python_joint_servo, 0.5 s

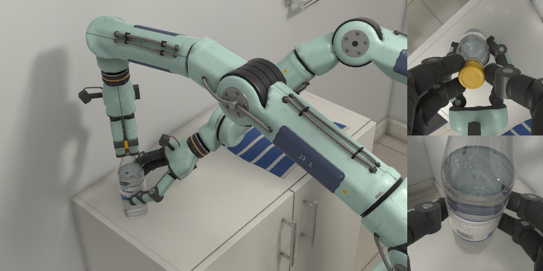R joints -19 76 5 69 108 16 -65, 781 264 81, 48 71 -52, 83 -56 0, 51, tips 0 -37 176, 15 35 177, -15 36 178. L joints -9 63 -28 35 -26 100 109, 786 268 219, 0 0 -100, 82 -58 0, 19, tips 0 20 175, 15 -21 177, -15 -22 177. Torso joints 537. Camera -161 951 1119, 56 -56 -61, -73 -69 -4
right.servo_j([-0.331, 1.335, 0.089, 1.209, 1.883, 0.283, -1.139])
right.gripper.move(0.051)
right.move_thumb(0.000, -0.037, 0.176)
right.move_index(0.015, 0.035, 0.177)
right.move_middle(-0.015, 0.036, 0.178)
left.servo_j([-0.155, 1.100, -0.497, 0.612, -0.450, 1.748, 1.897])
left.gripper.move(0.019)
left.move_thumb(0.000, 0.020, 0.175)
left.move_index(0.015, -0.021, 0.177)
left.move_middle(-0.015, -0.022, 0.177)
torso.move(0.537)

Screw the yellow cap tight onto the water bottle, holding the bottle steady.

right.servo_j([-0.327, 1.338, 0.095, 1.205, 1.870, 0.278, -1.128])
right.gripper.move(0.036)
right.move_thumb(0.000, -0.019, 0.171)
right.move_index(0.015, 0.022, 0.175)
right.move_middle(-0.015, 0.022, 0.175)
left.servo_j([-0.119, 1.082, -0.359, 0.629, -0.566, 1.736, 1.037])
left.gripper.move(0.005)
left.move_thumb(0.000, -0.005, 0.163)
left.move_index(0.015, 0.000, 0.169)
left.move_middle(-0.015, -0.001, 0.170)
